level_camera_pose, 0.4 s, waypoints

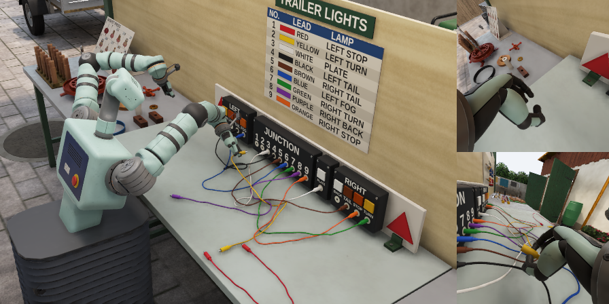R 51 1024 1748, 56 80 -23, -8 -22 -97, 2, tips 15 27 90, 16 46 91, 6 38 52. L -244 926 2089, 44 90 -7, 38 -26 -89, 10, tips 14 -23 91, 15 -56 91, 5 -36 62. Base. Camera 1918, 0 50 87, 100 0 0
R513756687556580477492478403002t500500500i500500500m500500500 L439732772544590493538474411010t500500500i500500500m500500500 B500500500

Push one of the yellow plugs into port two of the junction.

R520762706562578502535474410000t502517491i504484489 Lt500500499
